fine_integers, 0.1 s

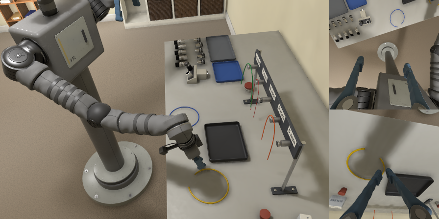R 749 -170 862, 23 17 -96, -70 71 -4, 13. L 303 154 1275, 0 0 -100, 2 -100 0, 124. Camera 969 -689 1752, -39 58 -71, 88 46 -11
74891,-16964,86172,-10990,26424,1000,1299,30309,15426,127489,31401,334,9,12400

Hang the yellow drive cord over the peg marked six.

74928,-17346,85333,-10581,26801,1458,1299,30310,15444,127488,31397,336,-7,12400
